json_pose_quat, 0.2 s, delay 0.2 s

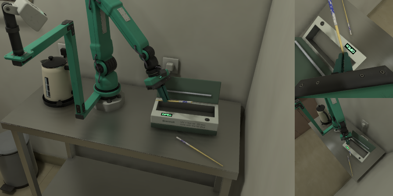R 324 -93 145, 45 -13 -88, -50 -86 -13, 4. Camera 532 -1130 852, -23 80 -56, 96 28 1
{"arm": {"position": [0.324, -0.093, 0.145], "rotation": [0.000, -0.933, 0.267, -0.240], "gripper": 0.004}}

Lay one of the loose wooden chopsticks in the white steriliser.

{"arm": {"position": [0.351, -0.065, 0.132], "rotation": [-0.017, -0.986, 0.071, -0.153], "gripper": 0.000}}
